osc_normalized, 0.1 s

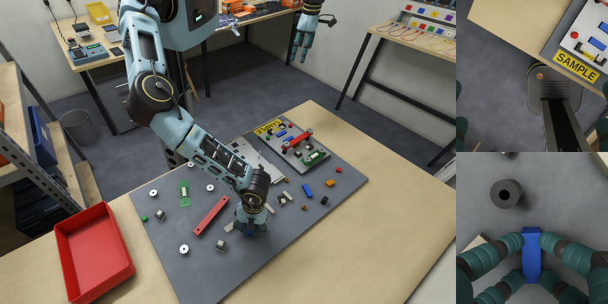R 480 -435 32, 0 0 -100, 96 29 0, 10, tips 19 -14 130, 19 13 131, -19 13 131, -19 -14 131. L 436 182 315, 0 0 -100, 0 -100 0, 112, tips 19 66 131, 19 -66 131, -19 -66 131, -19 66 131. Base. Camera 550 -733 716, -29 60 -75, 91 42 -1

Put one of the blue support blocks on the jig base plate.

[0.000, 0.000, 0.050, 0.000, 0.000, 0.000, 1.00, 0.000, 0.000, 0.000, 0.000, 0.000, 0.000, 0.000, 0.000, 0.000, 0.000, 0.000, 0.000, 0.000, 0.000, 0.000, 0.000, 0.000, 0.000, -1.00, 0.000, 0.000, 0.000, 0.000, 0.000, 0.000, 0.000, 0.000, 0.000, 0.000, 0.000, 0.000, 0.000, 0.000, 0.000]
